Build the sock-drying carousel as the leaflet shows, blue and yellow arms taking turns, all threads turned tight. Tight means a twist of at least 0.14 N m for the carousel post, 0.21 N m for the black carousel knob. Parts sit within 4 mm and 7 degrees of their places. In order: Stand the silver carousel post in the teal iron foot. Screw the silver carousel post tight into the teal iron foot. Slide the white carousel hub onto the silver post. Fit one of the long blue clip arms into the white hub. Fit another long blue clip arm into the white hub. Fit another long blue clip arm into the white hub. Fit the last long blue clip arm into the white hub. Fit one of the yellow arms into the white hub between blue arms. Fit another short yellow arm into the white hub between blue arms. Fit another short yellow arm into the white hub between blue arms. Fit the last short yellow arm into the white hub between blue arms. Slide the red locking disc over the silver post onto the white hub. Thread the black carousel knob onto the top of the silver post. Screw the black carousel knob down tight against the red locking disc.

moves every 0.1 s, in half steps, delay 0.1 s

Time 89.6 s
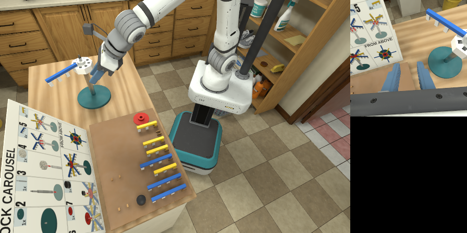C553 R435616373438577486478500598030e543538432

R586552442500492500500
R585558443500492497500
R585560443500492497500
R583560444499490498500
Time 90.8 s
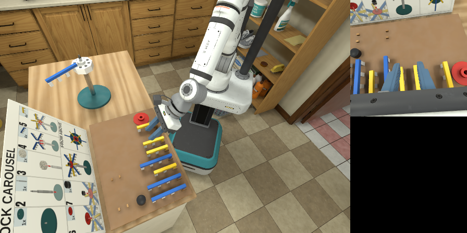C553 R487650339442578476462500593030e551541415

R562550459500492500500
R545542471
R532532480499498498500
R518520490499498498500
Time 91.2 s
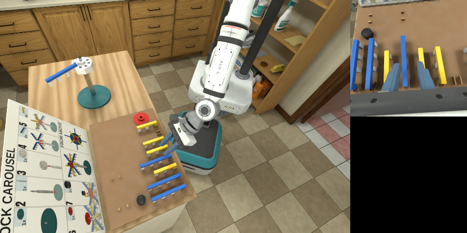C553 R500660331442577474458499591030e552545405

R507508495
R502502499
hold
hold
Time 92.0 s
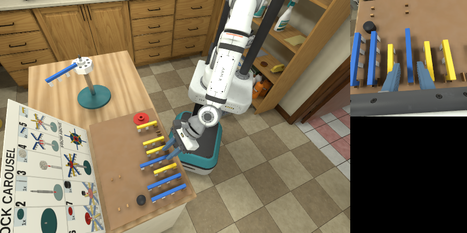C553 R501665329443578473457500590030e552546402

R494538499
R501520502
R501508502
hold
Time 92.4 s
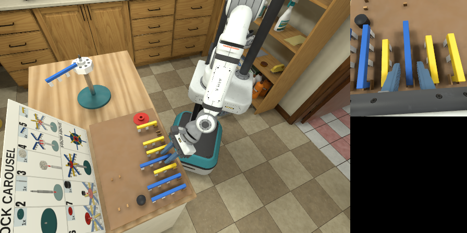C553 R501672329443578474458500591030e550550396

R500498500500500500470
hold
hold
hold
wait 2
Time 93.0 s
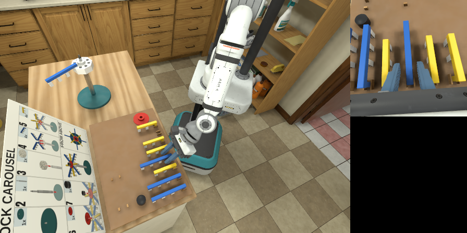C553 R501672329443578474458500591030e550550396

hold
hold
hold
hold
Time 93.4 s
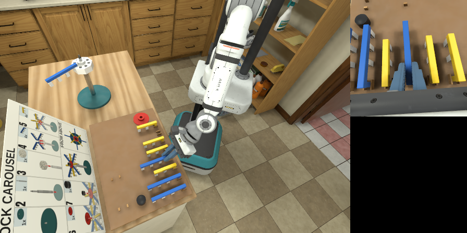C553 R501672329443578474458500591011e550550396

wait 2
R500478500
R500452503500502500500
R498422504500506500500
R494408509500514500500
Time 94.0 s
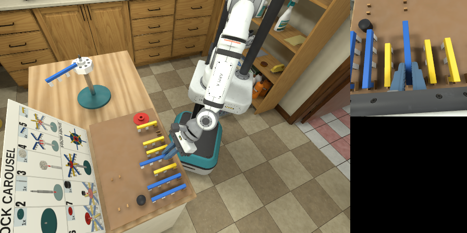C553 R501666329443578474459500591011e551548399

R482400520500520500500
R468402535500526500500
R454410549500528500500
R445422561501528502500
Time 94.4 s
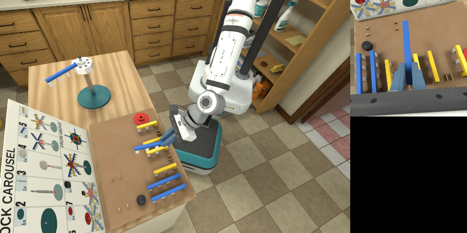C553 R496646334440578482472501596011e554542411

R438428565501528502500
R438428568501528502500
R439428567501528502500
R439428567501526502500
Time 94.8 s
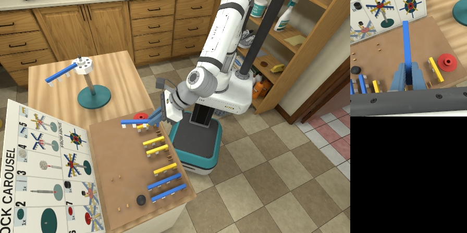C553 R484632347437577494491500600011e554539421

R439428567500526500500
R438430568500528500500
R436438569501528502500
R433444571501528502500
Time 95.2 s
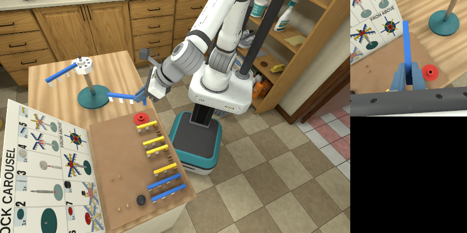C553 R472618360437578506510500600011e555537429

R429454577501528502500
R427464580501528502500
R424476583501526502500
R423486581501526502500
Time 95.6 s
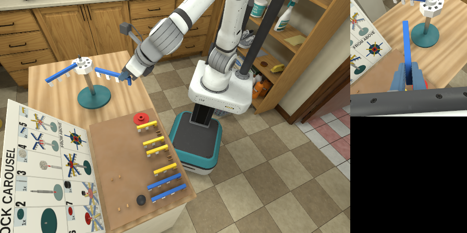C553 R458609375439577518528500596011e553537432

R424492583501528502500
R424498583501528502500
R424500583501526502500
R425500582501526502500
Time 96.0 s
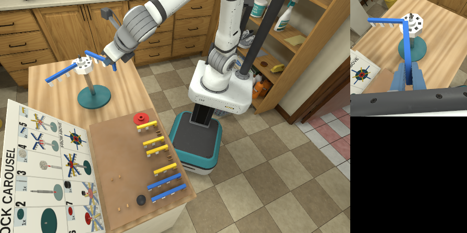C553 R442608392443577529546500589011e546538431

R434500573501524502500
R445500561501520502500
R457500547500514500500
R468498535500508500500
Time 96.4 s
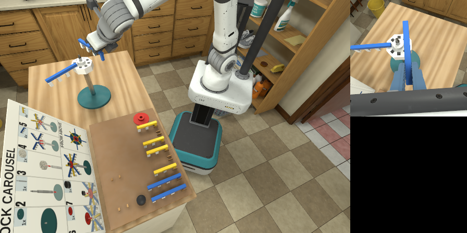C553 R430608406448576538559500581011e538540430

R482498520
R491498509
hold
hold
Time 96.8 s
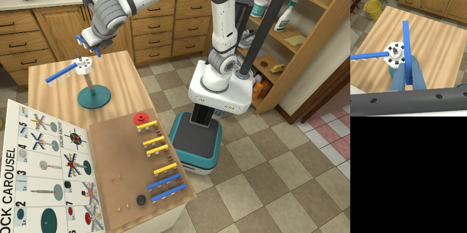C553 R426608409449577539561500579011e535541430

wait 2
R479504512
R454506525
R429508538
R419508542
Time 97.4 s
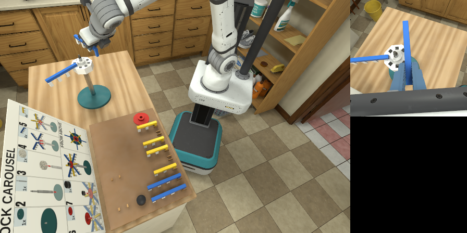C553 R422609412449577539561499580011e532542430

R415512542501502502500
R416520537
R426534520
R443544503
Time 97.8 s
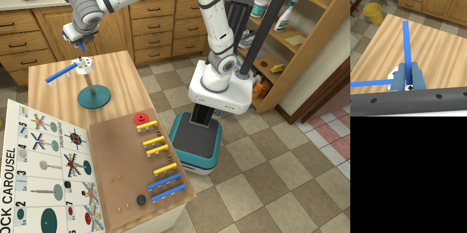C553 R406611420450577540561499579011e520547429

R468548496
R486542498
R498532501
R500522500
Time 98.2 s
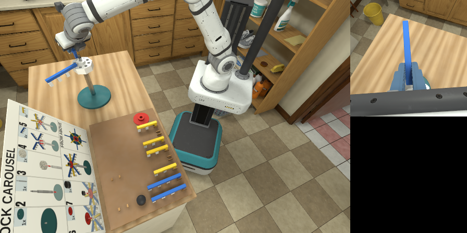C553 R398620420449576540561499579011e512552428

R499514498
hold
hold
hold
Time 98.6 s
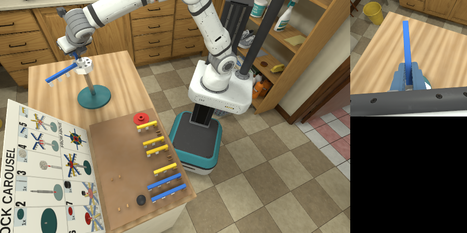C553 R398624420449576540561499579011e511553427

hold
R501510502
R501518502
R500524500
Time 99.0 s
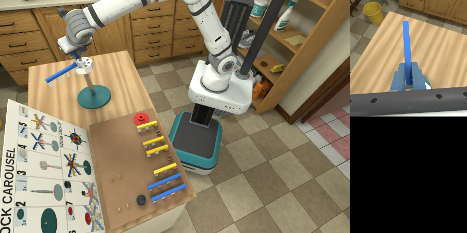C553 R398625420449576540561499579011e511553427

R499520498500500500515
R500514500
hold
hold
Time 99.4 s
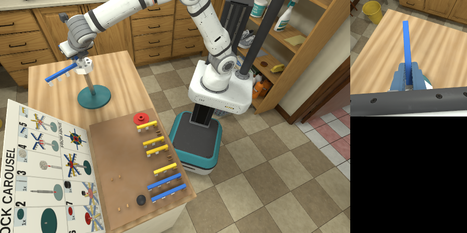C553 R398628420449576540561499579011e510554427

hold
hold
hold
hold
